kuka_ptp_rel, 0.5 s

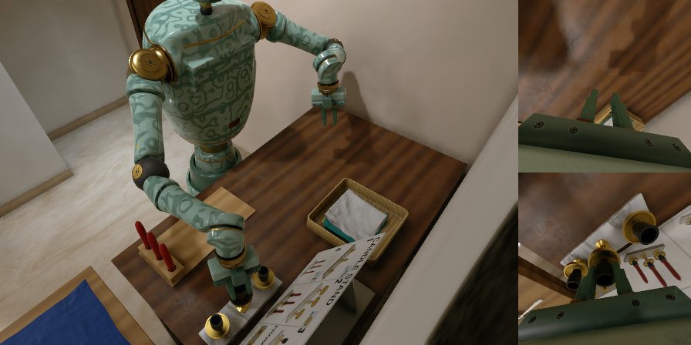R joints 59 38 -32 61 76 -106 64, 615 -438 114, 20 -9 -97, 44 90 1, 29. L joints 60 46 -55 124 109 -132 50, 436 207 180, 20 1 -98, 87 46 18, 24. Torso joints 312. Base. Camera 897 -651 897, -48 50 -72, 74 67 -2

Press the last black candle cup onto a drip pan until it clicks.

R: PTP_REL {A1 -0.18, A2 -0.54, A3 -0.21, A4 -1.50, A5 -1.07, A6 1.81, A7 -1.33}
R: GRIP(0.0)
L: PTP_REL {A1 0.16, A2 -0.18, A3 -0.09, A4 -0.26, A5 0.09, A6 -0.10, A7 0.01}
